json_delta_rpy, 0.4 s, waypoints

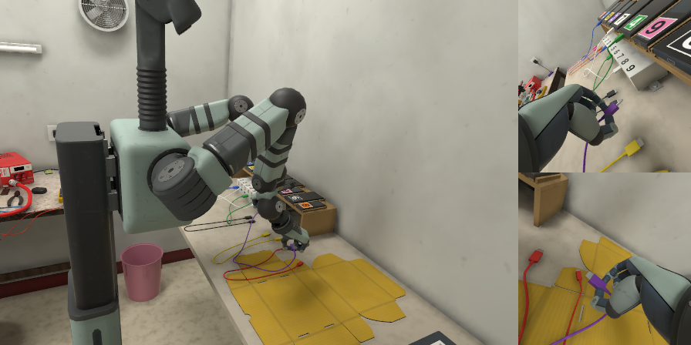R 446 -95 84, 7 19 -98, 93 -37 0, 5, tips 15 26 91, 15 50 92, 6 37 53, -8 36 47. L 488 181 80, 19 4 -98, 20 -98 0, 3, tips 15 -27 90, 16 -48 92, 6 -38 53, -8 -36 47. Base. Camera -101 -820 647, 46 82 -33, 88 -46 8

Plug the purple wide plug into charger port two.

{"right": {"position": {"x": -10.0, "y": -10.4, "z": 28.5}, "rotation": {"roll": -0.3, "pitch": -0.2, "yaw": -16.8}, "grip": 0.00, "thumb": {"thumb_x": 0.0, "thumb_y": 16.0, "thumb_z": -7.0}, "index": {"index_x": 3.9, "index_y": -16.6, "index_z": -11.9}, "middle": {"middle_x": 0.0, "middle_y": 0.0, "middle_z": -0.1}, "ring": {"ring_x": 0.0, "ring_y": -0.7, "ring_z": 0.5}}, "left": {"position": {"x": 5.6, "y": -7.4, "z": 41.1}, "rotation": {"roll": -0.1, "pitch": 0.1, "yaw": -17.4}, "grip": 0.00, "thumb": {"thumb_x": 1.0, "thumb_y": -6.9, "thumb_z": -3.0}, "index": {"index_x": 1.3, "index_y": 7.0, "index_z": -4.0}, "middle": {"middle_x": 0.0, "middle_y": 0.0, "middle_z": -0.1}, "ring": {"ring_x": 0.0, "ring_y": -0.2, "ring_z": -0.3}}, "base": {"forward": 0.0, "left": -0.1, "turn_left": 0.0}}
